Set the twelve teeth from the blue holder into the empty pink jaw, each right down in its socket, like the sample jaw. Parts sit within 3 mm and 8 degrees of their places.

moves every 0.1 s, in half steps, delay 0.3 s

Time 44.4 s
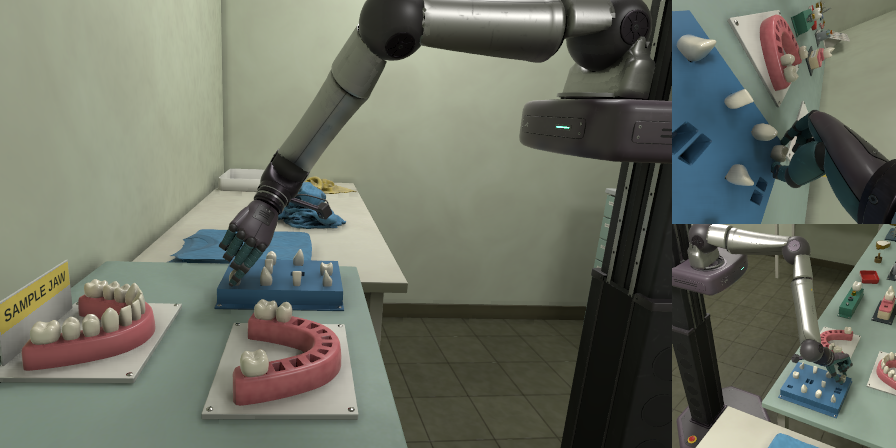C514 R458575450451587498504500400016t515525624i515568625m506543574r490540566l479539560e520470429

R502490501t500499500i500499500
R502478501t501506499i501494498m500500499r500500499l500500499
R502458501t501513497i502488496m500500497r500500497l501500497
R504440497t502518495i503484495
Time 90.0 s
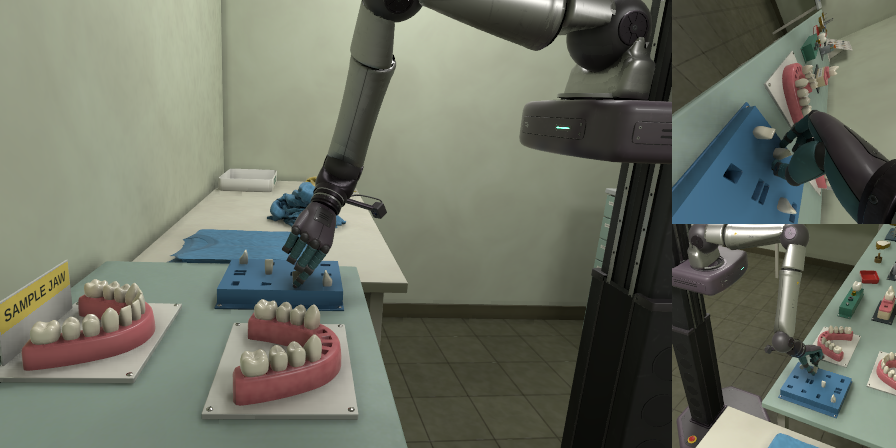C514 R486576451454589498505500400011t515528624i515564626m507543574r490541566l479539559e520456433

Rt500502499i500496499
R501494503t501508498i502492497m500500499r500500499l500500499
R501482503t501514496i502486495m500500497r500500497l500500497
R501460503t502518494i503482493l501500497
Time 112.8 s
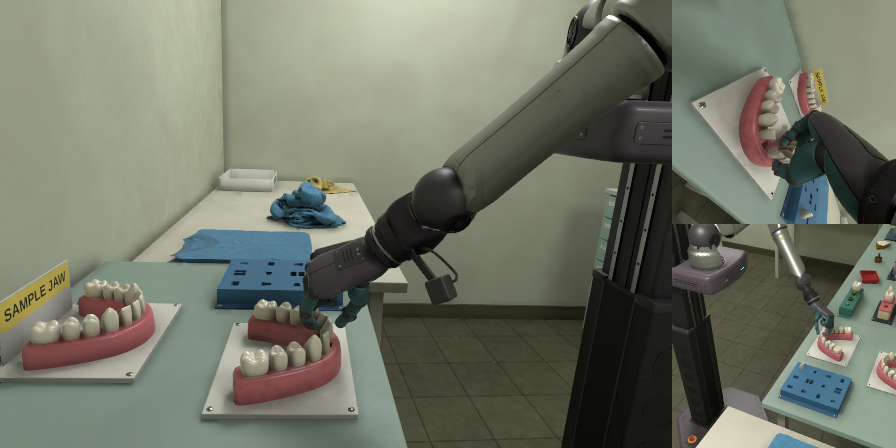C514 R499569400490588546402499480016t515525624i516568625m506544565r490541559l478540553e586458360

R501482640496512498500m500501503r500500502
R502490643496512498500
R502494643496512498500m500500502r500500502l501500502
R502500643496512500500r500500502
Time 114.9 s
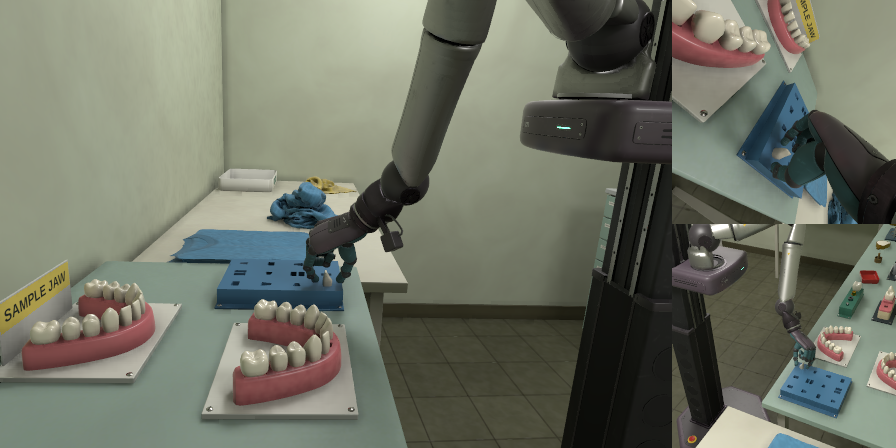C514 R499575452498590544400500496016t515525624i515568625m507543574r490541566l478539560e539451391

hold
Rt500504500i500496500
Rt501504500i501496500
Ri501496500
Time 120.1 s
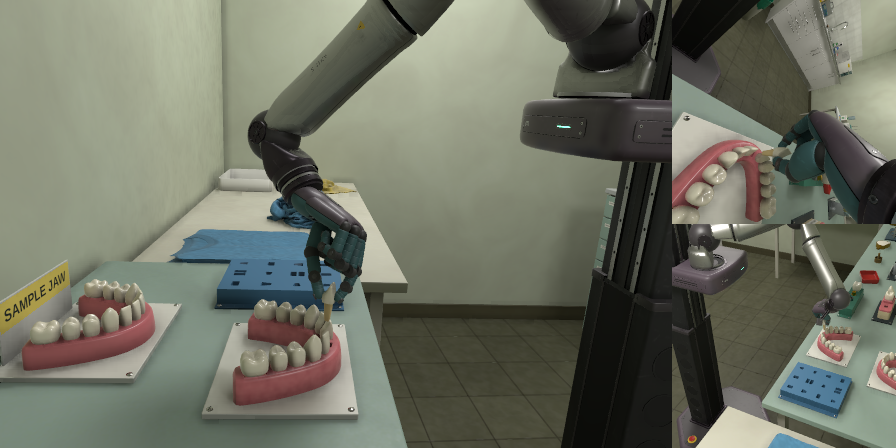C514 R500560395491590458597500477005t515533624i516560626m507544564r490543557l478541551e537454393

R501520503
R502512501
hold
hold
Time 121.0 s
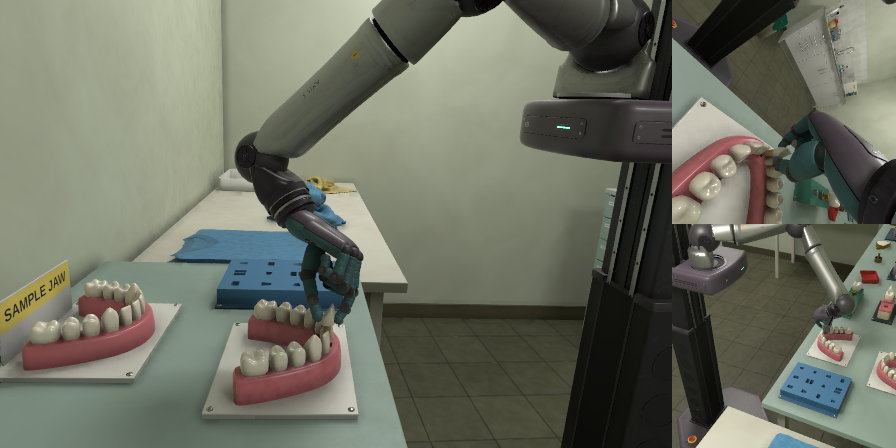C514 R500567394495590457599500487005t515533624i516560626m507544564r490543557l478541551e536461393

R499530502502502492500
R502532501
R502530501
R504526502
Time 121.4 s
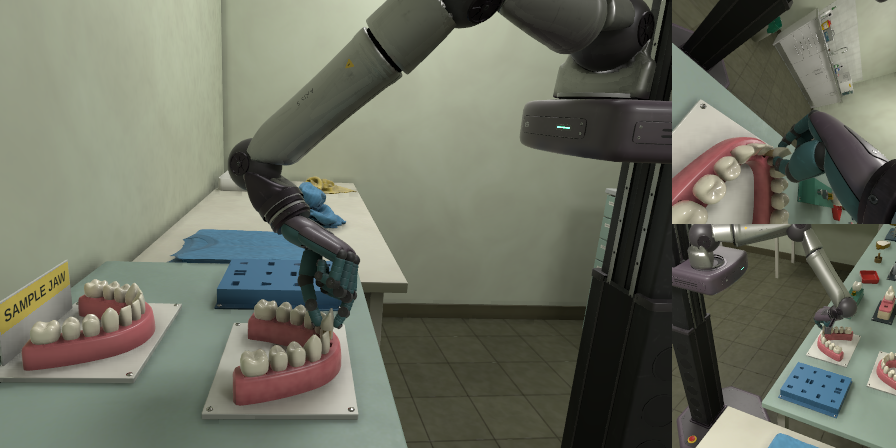C514 R500569395499591459599494486005t515533624i516560626m507544564r490543557l478541551e534465395

R501520503
hold
hold
Rt503509498i501489497m500500499
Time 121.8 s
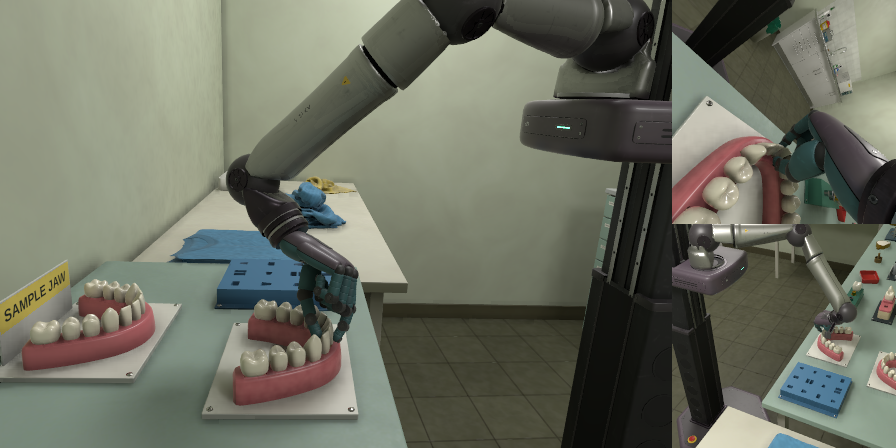C514 R500574394500591458599494486004t515533624i516560626m507544564r490543557l478541551e533469396

Rt503511497i501487496r499500499
Rt504512497i502485495
Rt504514496i503484494
Rt503511497i502487496
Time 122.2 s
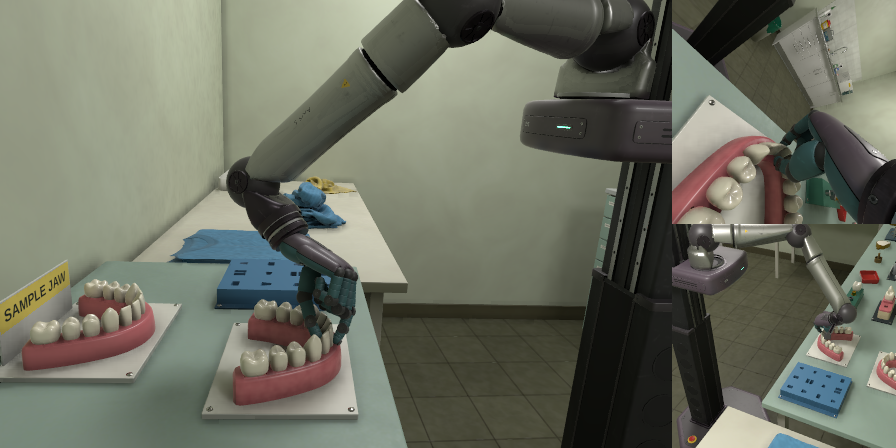C514 R500574395499591458599494486004t514534624i516561626m507545563r490543557l478541551e533469396

R504502500t501504499i500496499
R504498500t500499500i499501500
R504488500t500496500i499503500
R502474501t500494500i499505500
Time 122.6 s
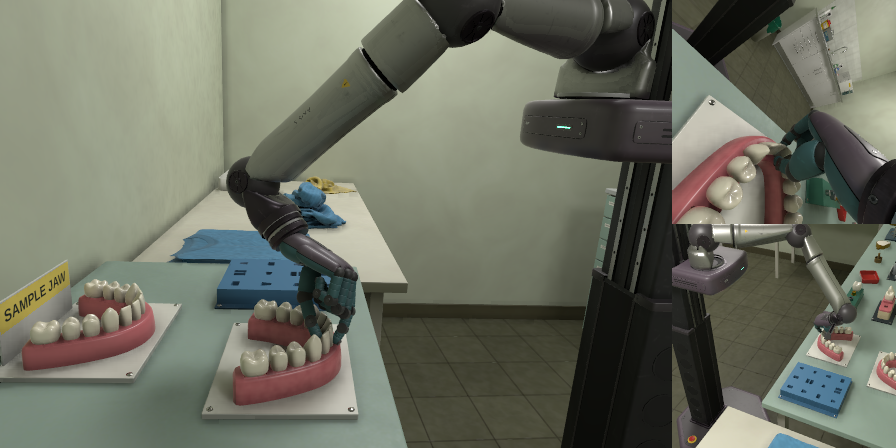C514 R500574395499591458599494486004t514534624i515561626m507544563r489543556l478541551e533469396

R502450501t501489500i500510499m500501503r500500503l500500503
R505430503t501493500i500507499m500499504r500499504l500499503
R517414502500506500500m499499508r501498507l501498506
R537408503500512500500m499499508
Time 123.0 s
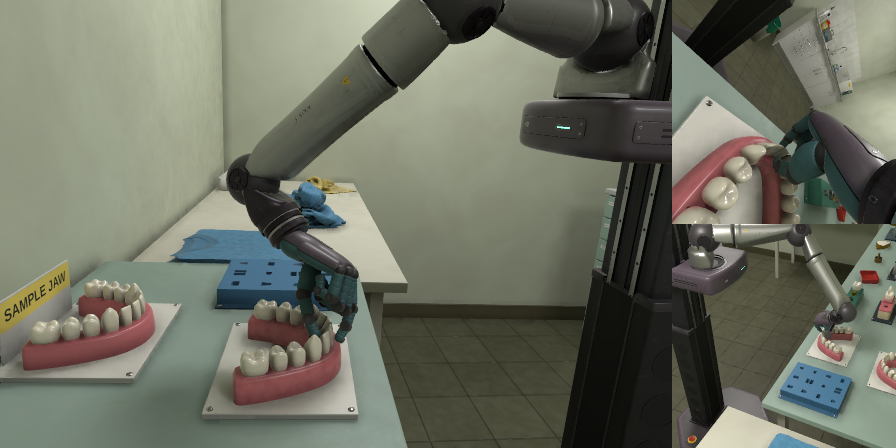C514 R500571394500591458599494486014t514527624i515567626m507545564r489542557l478541552e534466395

R563408504500524500500i500499500r500501503l500500503
R589412506500532500500r500500502l500500502
R609422507500540500500r500500502e563394465
R621432507500544500500m500500501e568400470
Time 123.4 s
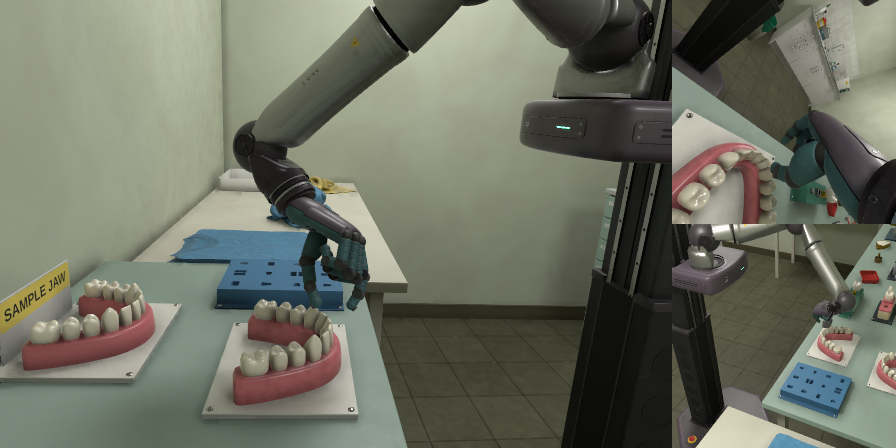C514 R504558394497591459598494480019t515523624i515571625m506543573r490541564l478539558e538454392

R619444506498542499500r500499501l501500501e565414475
R610454506499540497500
R587468507499532497500
R563478506501522498500
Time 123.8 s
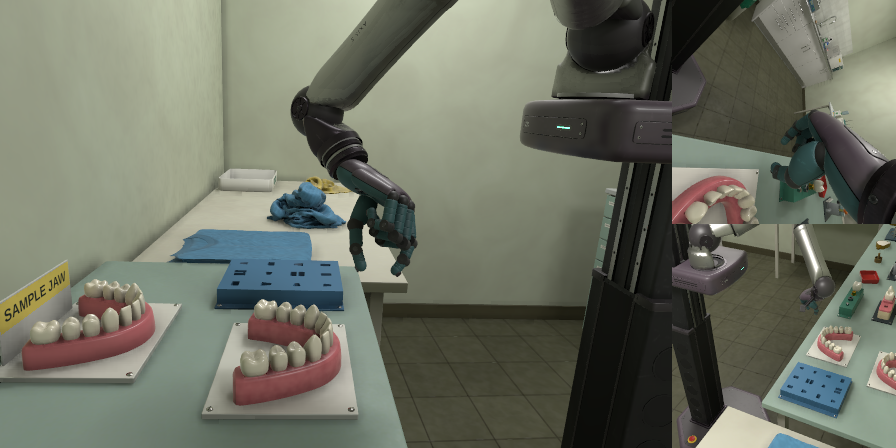C514 R520547395487591460591495459019t515523624i515571625m506543574r490541565l478539559e548437387

R538488504500512500500
R519494503500506500500
R508498502
hold
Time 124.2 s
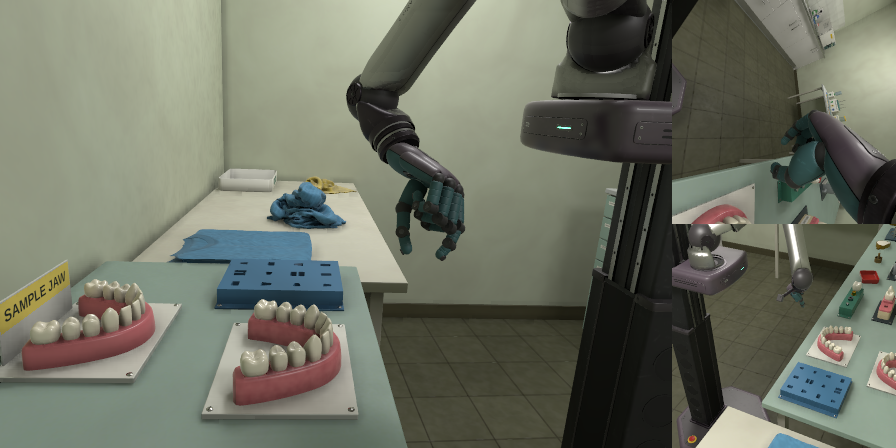C514 R532542396482591462584494446019t515523624i515571625m506543574r490540566l479539559e554429386

hold
hold
hold
hold
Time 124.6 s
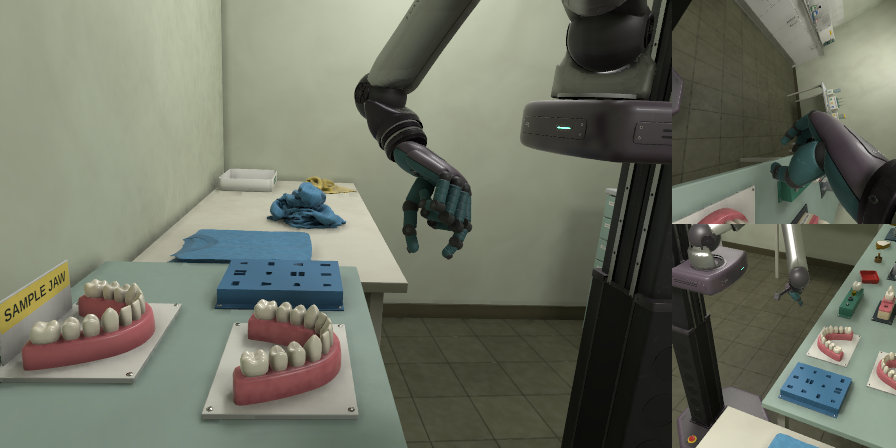C514 R532542396482591462583494445019t515523624i515571625m506543574r490540566l479539559e554429386

hold
hold
hold
hold
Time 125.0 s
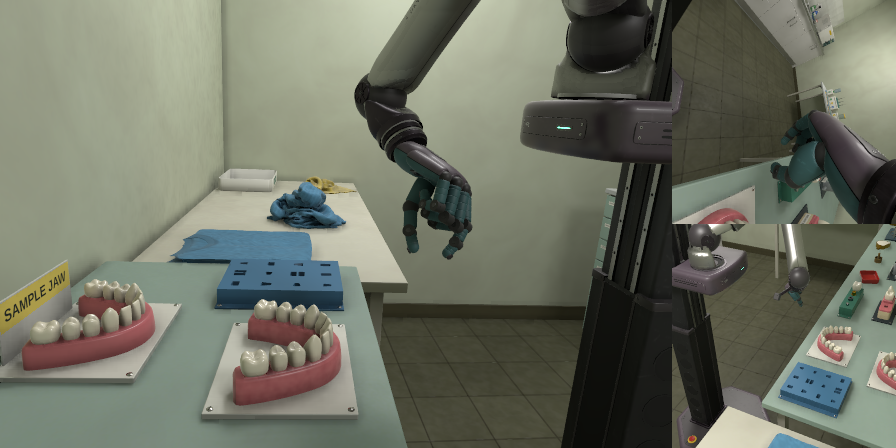C514 R532542396482591462583494445019t515523624i515571625m506543574r490540566l479539559e554429386

hold
hold
hold
hold
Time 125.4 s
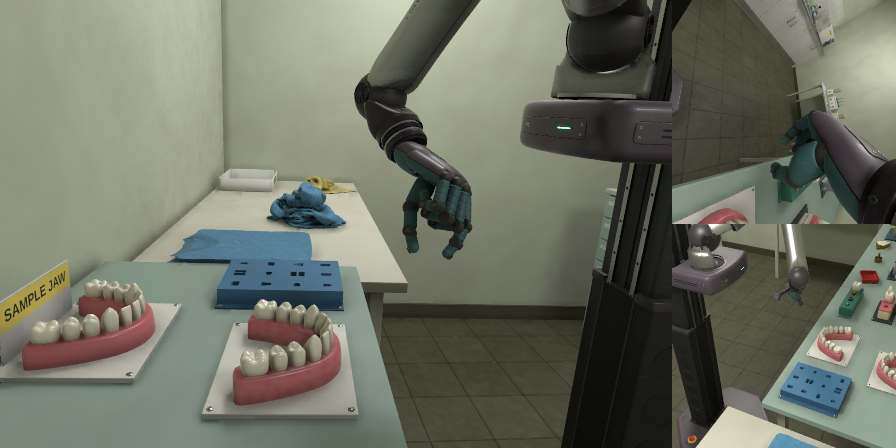C514 R532542396482591462583494445019t515523624i515571625m506543574r490540566l479539559e554429386

done
